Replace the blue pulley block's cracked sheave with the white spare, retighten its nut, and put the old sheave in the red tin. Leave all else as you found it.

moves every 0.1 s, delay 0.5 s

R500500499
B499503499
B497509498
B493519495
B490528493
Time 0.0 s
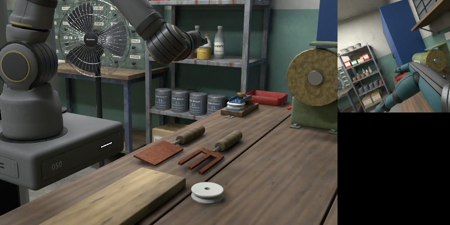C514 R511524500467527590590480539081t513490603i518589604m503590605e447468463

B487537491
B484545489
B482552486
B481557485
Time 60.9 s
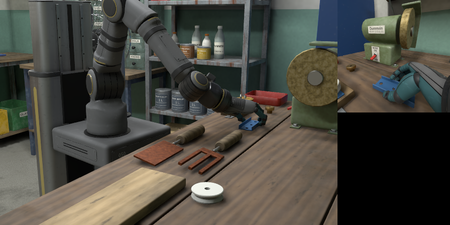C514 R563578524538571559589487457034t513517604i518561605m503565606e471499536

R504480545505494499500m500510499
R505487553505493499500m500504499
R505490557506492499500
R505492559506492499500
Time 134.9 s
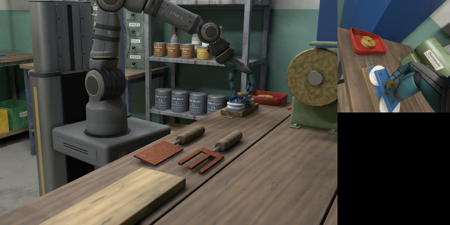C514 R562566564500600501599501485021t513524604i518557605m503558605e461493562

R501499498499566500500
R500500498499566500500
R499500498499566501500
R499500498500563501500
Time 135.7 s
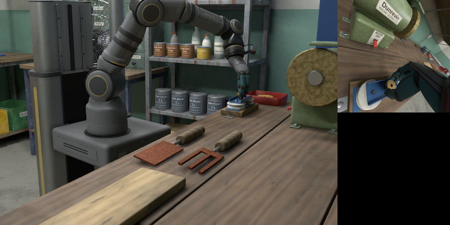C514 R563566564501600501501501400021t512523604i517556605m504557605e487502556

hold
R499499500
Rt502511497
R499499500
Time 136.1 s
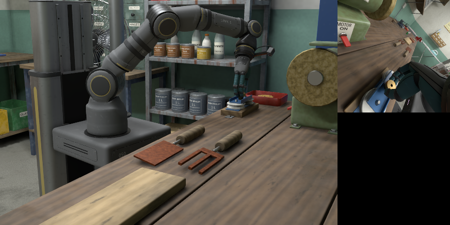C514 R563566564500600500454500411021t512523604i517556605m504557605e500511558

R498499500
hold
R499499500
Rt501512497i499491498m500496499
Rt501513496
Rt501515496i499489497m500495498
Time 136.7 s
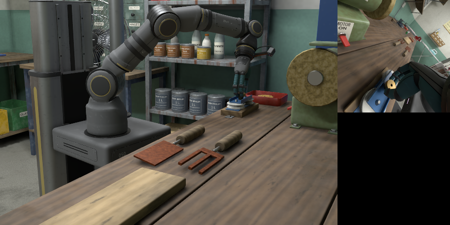C514 R563566564500600500454500411022t513523604i518557605m504557605e500511558

Rt500508498i500494498m500497499
R499498500t500499500i501500500m501500500
R499497500500489500500i500501500m500501500
R499497500500469500500t500498500i500502500m500502500
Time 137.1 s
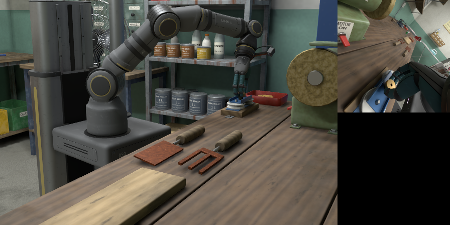C514 R562566564500600500454500411022t514523604i518557605m504557605e500511558

R499498500500452500500t500498500i499502500m500502500e466473492
R499498500500442500500t500497500i500502500m500503500
R499499500500439500500t500497500i500503500
R498499500500439500500t500496500i500502500
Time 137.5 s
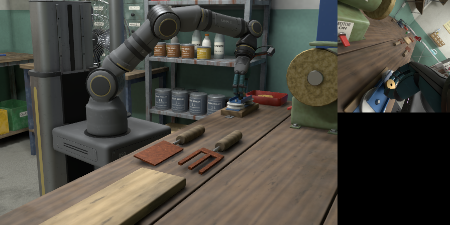C514 R562566564500600500454500411024t514522604i518558605m504558605e500511558

R498499500500439500500t499497500m500501500
R498499500500439500500
R498500500500441500500
R498500499500445499500
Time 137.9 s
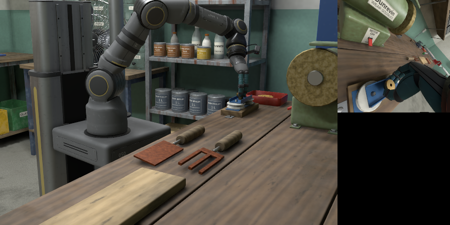C514 R562566564500600500509500400029t514520604i518561605m504561605e491503556

R499499499501451499500
R501498498501457499500
R501498498501463499500
R501498498500466499500
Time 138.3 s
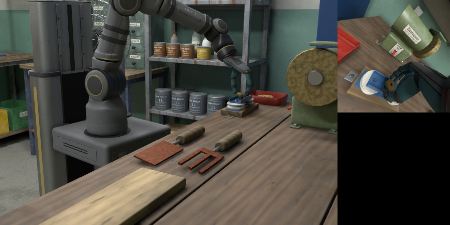C514 R562566565499600500574501432033t513517604i518562605m504562605e472495557

R500498498500466499500
R500499498500464499500
R500499499501469499500
R501499499501481499500
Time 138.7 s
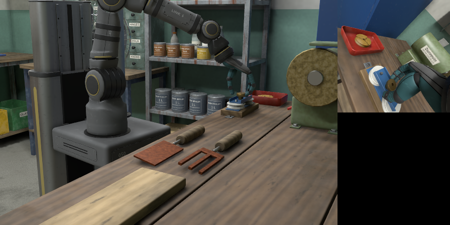C514 R561566565499600500599501484034t513516604i518563605m504563605e462493562

hold
hold
hold
hold
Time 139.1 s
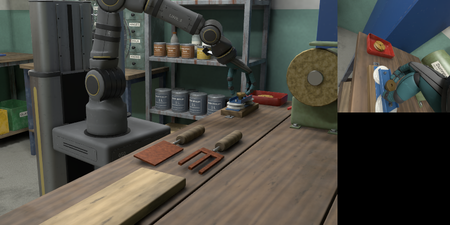C514 R561566564500600500597500525034t513516604i518563605m504563605e462493560

hold
hold
R500501499
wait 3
R500500498500500501500t500503500i500497500m500497500
Rt500508500i500491500m500492500
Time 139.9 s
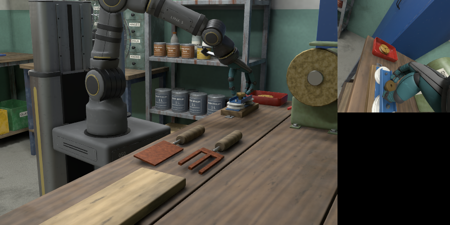C514 R561566564500600500593499536034t513516604i518563605m504563605e464493558

Rt500505500i500495500m500496500
Rt500508499i500495499m500498499
R499500499t501515496i500491497m500496498
R499500499500502500500t502524492i499485495m500492497
R500500499500513500500t502520493i499487496
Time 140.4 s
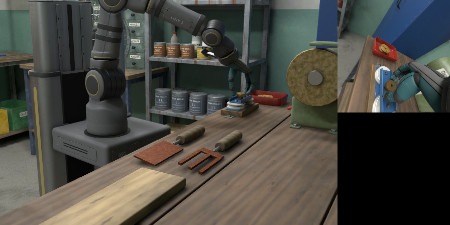C514 R561566564500600500593500536032t513517604i518562605m504562605e464493558

R500500499499526500500t501514495i499490497m500495498
R500500499499534500500
R500500499500536500500
R500500499500537500500t502515495i499488496m500494498
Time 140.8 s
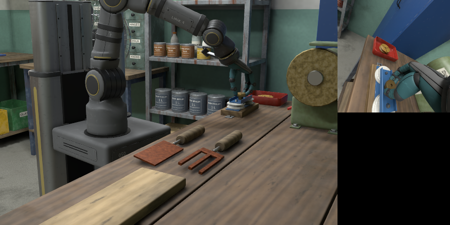C514 R562566564500600500594500535021t513524604i518557605m504558605e465493558

R500500499500539500500t502517494i499487496m500493498
R500500499500545500500t502520493i499485495m500492498
R501499498500550499500t502521492i499484494m501492497
R501499498499550498500
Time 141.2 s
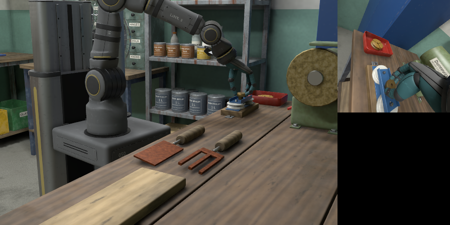C514 R561566564499600499600501507021t513524603i518557605m503558605e462493560

R501499498499545498500
R500499498499539499500
R500499498500534500500
R500499498500532500500
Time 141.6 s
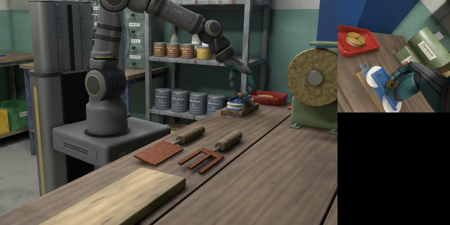C514 R562566564498600501591502460020t513525603i518557605m503558605e463493561

R499499498500532500500
R499499498500532500500e530514496
R499499498500532500500
R499499498500531500500
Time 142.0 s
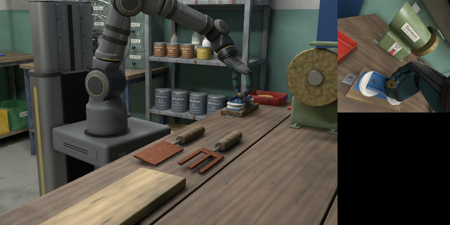C514 R562566564500600500559500419020t512524604i517556604m504558604e473495558

R499499498500532500500
R499499498500532500500t505522492i500486496m500493498
R498499498500532500500
R498499498500531500500
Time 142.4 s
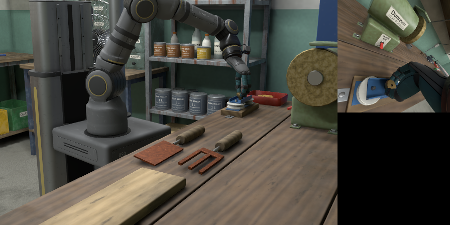C514 R562566564500600501524500403020t512524604i517556604m504558604e483499556

R498499498500530501500
R498499498500522501500t508523491
hold
R498499499501505500500
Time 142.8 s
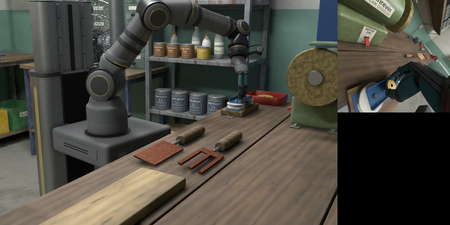C514 R563566564501600500486500401020t510524604i519555604m504558605e492505557

Rt511524491
hold
R499499499500500500500
hold
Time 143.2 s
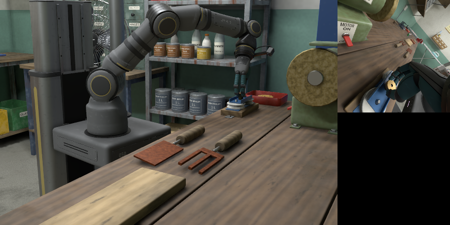C514 R563566564500600500456500410020t508524603i520554605m504557605e499510558

hold
hold
Rt504520492i498490496
R497499500t502509497i499495498m500497499
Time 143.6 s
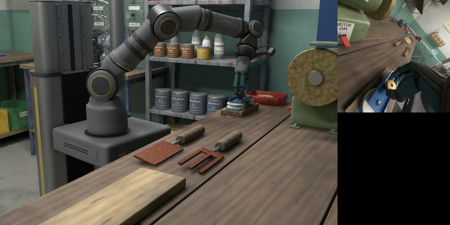C514 R563566564500600500454500411020t511524604i520554605m504557605e500511558

Rt499500500i500501500m500501500
R497497500t500499500
R497489500501499500500t500499500i500502500m500502500
R498480500501497500500t500499500i500502500m500503500
R497474500501492500500t500498500i500503500m500504500
R496473499501486500500t499490500i499510500m500509500
R495476499500482500500t498485500i499515500m500514500
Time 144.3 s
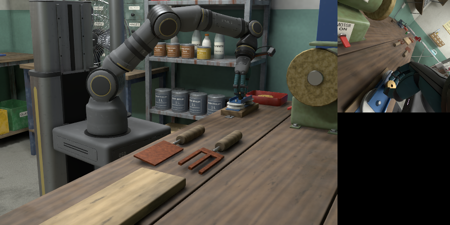C514 R563566563500600499454500411021t515523604i520555605m504558605e500511559

R494479499500479500500t498482500i499518500m500517500
R494482499500478500500t499481500i499518500m500518500
R494483499500478500500t499482499i499517499m500515500
R493484499500478500500
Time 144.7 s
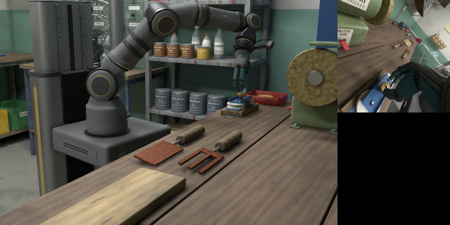C514 R562560564500600500459500409027t515520604i520558605m504562605e498509559

R493484499500478500500
R493484499500478500500i500502500m500502500
R494484499500478500500
R494484499500478500500
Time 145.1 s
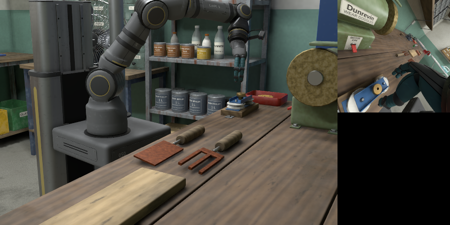C514 R560553564500600500483500401071t513498604i518581605m504583605e491504558

R494484499500478500500
R493484499500478500500
R494484499500478500500
R493484499500479500500
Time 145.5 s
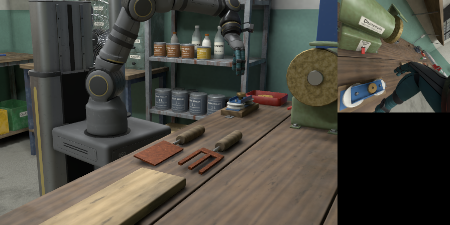C514 R558547563500600500509500400081t512490603i518590604m504589605e481498558

R494485499500479500500
R495487498500482500500
R496490498500486500500
R498494499500492500500
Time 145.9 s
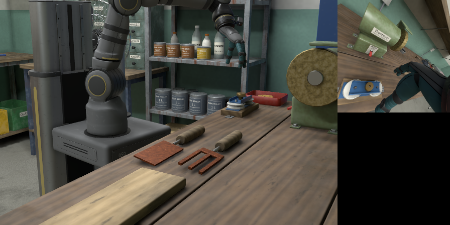C514 R556541563500600500539500408081t513490603i518589604m503590605e469494561

hold
hold
hold
hold
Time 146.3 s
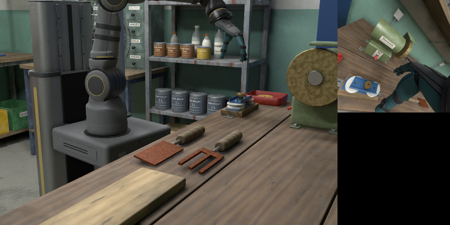C514 R554537563500600500557500418081t513490603i518589604m503590605e461493563

hold
hold
hold
hold
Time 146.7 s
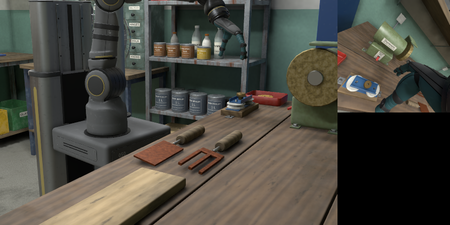C514 R554536563500600500561500421081t513490603i518589604m503590605e459493564

hold
hold
hold
hold
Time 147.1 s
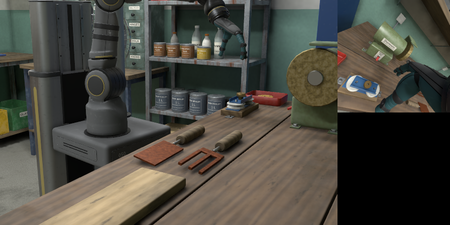C514 R554536563500600500561500421081t513490603i518589604m503590605e459493564

hold
hold
hold
hold
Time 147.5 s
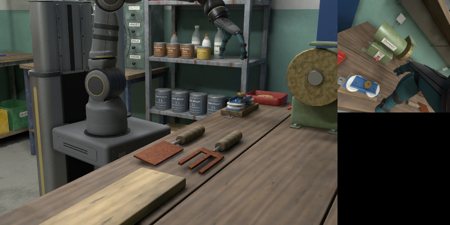C514 R554536563500600500561500421081t513490603i518589604m503590605e459493564

done
